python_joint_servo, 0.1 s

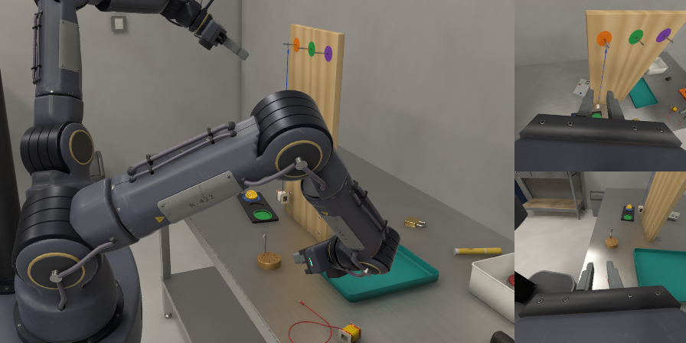R joints 7 60 3 82 41 62 44, 511 -27 896, -16 86 -49, 97 22 7, 23. L joints 51 10 20 75 26 51 117, 542 483 1227, 79 -18 -59, -22 -98 0, 23. Torso joints 540. Camera 89 -909 1433, 32 88 -35, 94 -33 1
right.servo_j([0.130, 1.046, 0.058, 1.423, 0.720, 1.079, 0.763])
right.gripper.move(0.023)
left.servo_j([0.884, 0.181, 0.349, 1.304, 0.446, 0.888, 2.045])
left.gripper.move(0.023)
torso.move(0.540)

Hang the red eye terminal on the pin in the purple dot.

right.servo_j([0.018, 1.122, -0.014, 1.341, 0.651, 1.008, 0.854])
left.servo_j([0.980, 0.193, 0.317, 1.267, 0.531, 0.981, 1.926])
